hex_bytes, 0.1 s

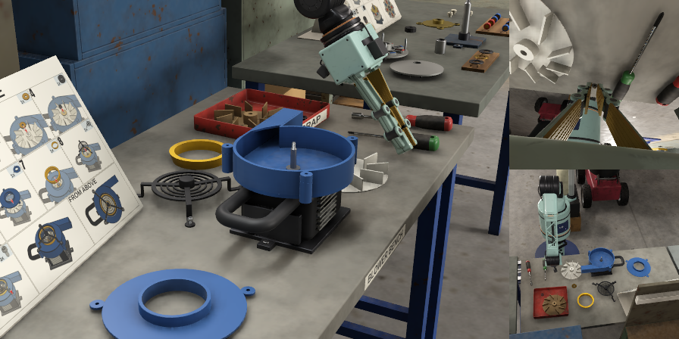R 305 562 1437, 51 81 -28, 49 0 87, 14. Base. Camera 603, 0 40 92, 100 0 0

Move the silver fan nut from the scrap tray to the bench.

80A7FE7E68016C97F7F2A800800800
